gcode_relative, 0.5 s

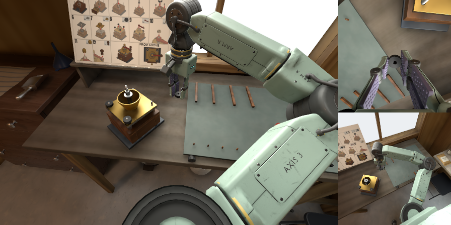R 655 29 127, 0 0 -100, 52 86 0, 24. Base. Camera 234 10 487, 66 9 -75, 13 -99 0

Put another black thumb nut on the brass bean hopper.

G91 G1 X28.2 Y102.3 Z30.7 A-0.1 B-0.2 C35.8 S1.1
